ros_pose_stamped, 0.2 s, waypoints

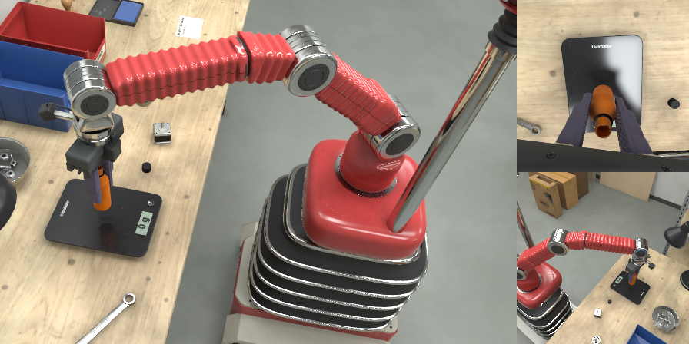R 632 353 118, 0 0 -100, -20 -98 0, 35. Camera 357 1009 1039, -3 -65 -76, -98 -13 15
pose: {position: {x: 0.6322, y: 0.3526, z: 0.1182}, orientation: {x: 0.995, y: -0.099, z: 0.002, w: 0.000}}
gripper: {position: 0.0353}

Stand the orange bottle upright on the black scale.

pose: {position: {x: 0.6412, y: 0.3623, z: 0.1038}, orientation: {x: 0.995, y: -0.099, z: 0.005, w: -0.003}}
gripper: {position: 0.0305}
